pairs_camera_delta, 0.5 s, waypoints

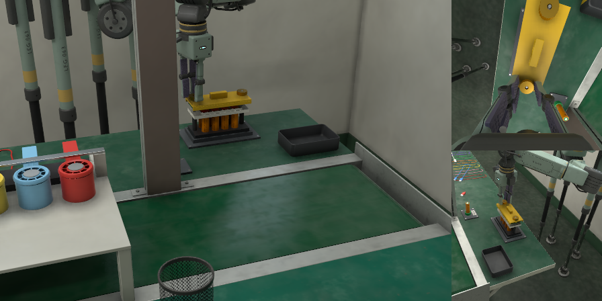R -77 -144 1414, -1 90 45, 55 37 -75, 29. Camera 633, 1 -89 -45

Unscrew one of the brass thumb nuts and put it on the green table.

position x=+0 y=+1 z=+1 rotation rx=+0.1 ry=+2.1 rz=+1.1 grip=-12
